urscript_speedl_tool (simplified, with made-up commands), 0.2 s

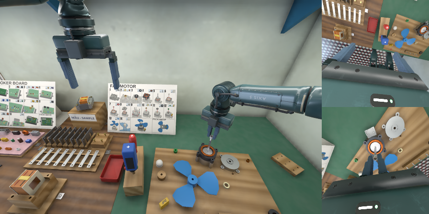R 221 416 425, 1 100 0, 74 -1 -67, 14. L -183 148 350, 0 100 0, 100 0 -5, 110. Base. Camera 588, 0 54 84, 100 0 0

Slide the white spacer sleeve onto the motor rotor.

right: speedl(in_tool([-0.003, -0.004, 0.021, 0.00, 0.00, 0.00]), a=5)
right: rq_move(235)
left: speedl(in_tool([0.000, 0.000, 0.000, 0.00, 0.00, 0.00]), a=5)
left: rq_move(0)
set_base([0.000, 0.000, 0.00])
